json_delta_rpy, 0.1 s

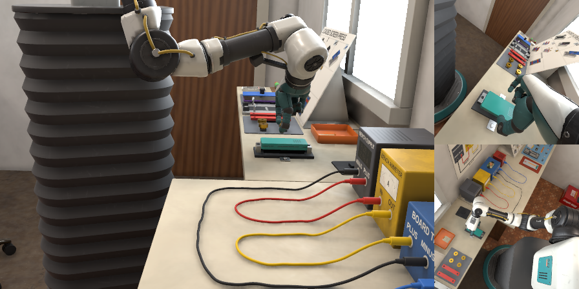R 388 -202 852, -7 4 -100, 27 96 1, 39, tips 15 10 115, 15 84 116, 7 43 73, -10 40 63, -21 39 58. Base. Camera -32 -1178 1144, 25 92 -31, 97 -25 2

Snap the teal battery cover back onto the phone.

{"arm": {"position": {"x": -5.6, "y": 1.1, "z": 7.7}, "rotation": {"roll": -1.0, "pitch": -1.9, "yaw": 0.0}, "grip": 0.41, "middle": {"middle_x": 0.0, "middle_y": 0.1, "middle_z": 1.0}, "ring": {"ring_x": 0.0, "ring_y": -0.1, "ring_z": 1.3}}}
